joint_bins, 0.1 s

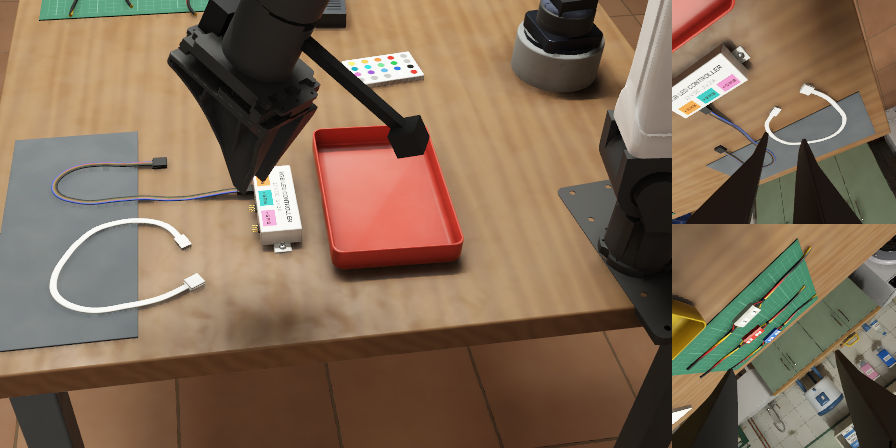R joints -17 -56 152 30 72 23, 285 -297 977, 82 7 -56, 26 84 48, 75. L joints 14 3 106 47 88 -36, 405 232 968, 39 -13 -91, 73 65 22, 24. Camera 500 774 1435, -21 -69 -69, -96 27 3

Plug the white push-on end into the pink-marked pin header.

128 128 128 128 128 128 255 132 147 108 138 129 122 83
